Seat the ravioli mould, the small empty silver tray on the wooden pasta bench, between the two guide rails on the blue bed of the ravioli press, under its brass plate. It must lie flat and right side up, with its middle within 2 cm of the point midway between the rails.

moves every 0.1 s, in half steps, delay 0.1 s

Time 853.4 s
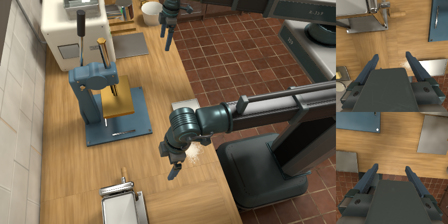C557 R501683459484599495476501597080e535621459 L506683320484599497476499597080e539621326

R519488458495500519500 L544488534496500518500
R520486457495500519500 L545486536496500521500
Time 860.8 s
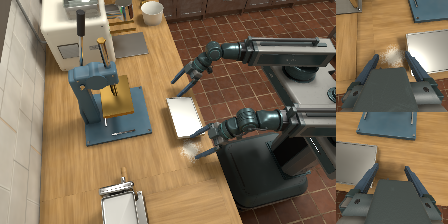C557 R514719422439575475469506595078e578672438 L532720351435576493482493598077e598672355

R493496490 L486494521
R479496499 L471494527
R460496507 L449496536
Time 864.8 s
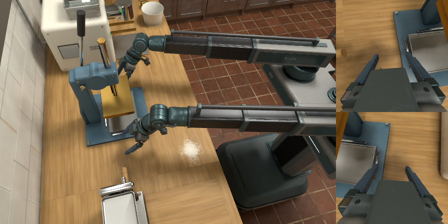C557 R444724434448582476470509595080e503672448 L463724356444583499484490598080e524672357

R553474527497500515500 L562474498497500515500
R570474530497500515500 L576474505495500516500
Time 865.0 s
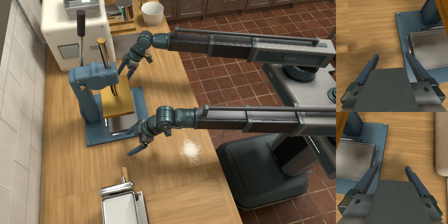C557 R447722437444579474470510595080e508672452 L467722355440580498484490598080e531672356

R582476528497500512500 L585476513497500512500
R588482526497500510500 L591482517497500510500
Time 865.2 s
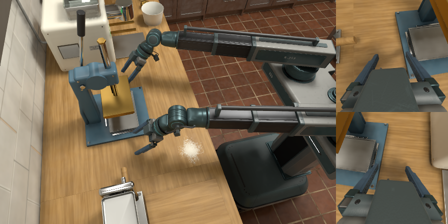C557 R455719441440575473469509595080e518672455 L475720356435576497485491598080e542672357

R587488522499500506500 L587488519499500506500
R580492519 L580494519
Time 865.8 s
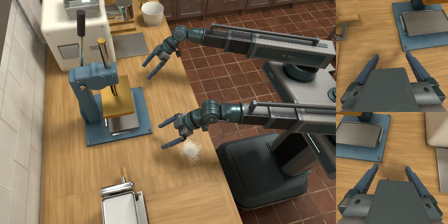C557 R479717448436572472469509595080e544672460 L500717361431573496485491599080e569672362

hold
hold
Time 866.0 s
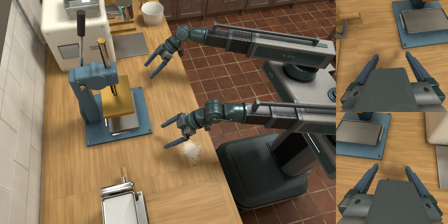C557 R481717448436572472469509595080e546672461 L501717361431573496485491599080e570672362

hold
hold
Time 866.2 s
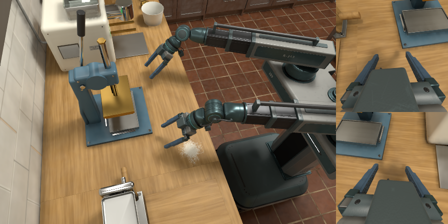C557 R481717448436572472469509595080e546672461 L502717361431573496485491599080e570672362

hold
R503496500
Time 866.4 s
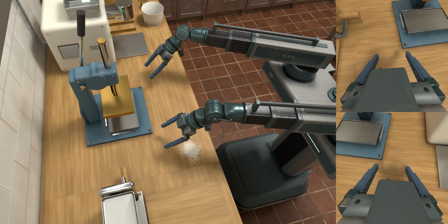C557 R481717448436572472469509595080e546672461 L501718362431573496485491599080e570672362

hold
hold
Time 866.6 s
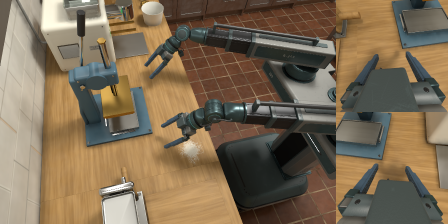C557 R481717448436572472469509595080e546672461 L501718362431573496485491599080e570672362

hold
hold
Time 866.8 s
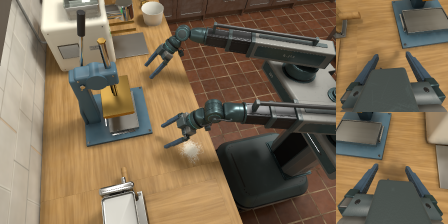C557 R481717448436572472469509595080e546672461 L501718362431573496485491599080e570672362

done
